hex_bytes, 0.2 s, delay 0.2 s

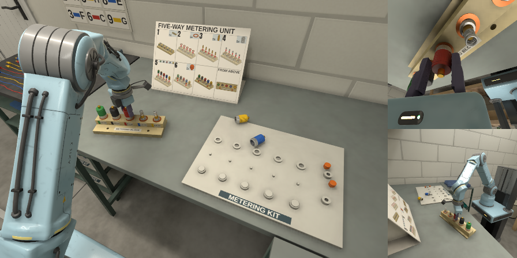R -270 524 629, 0 100 1, 73 0 -69, 37. Base. Camera 599, -4 70 71, 100 5 0

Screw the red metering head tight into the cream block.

800800800800800800B7A800800800
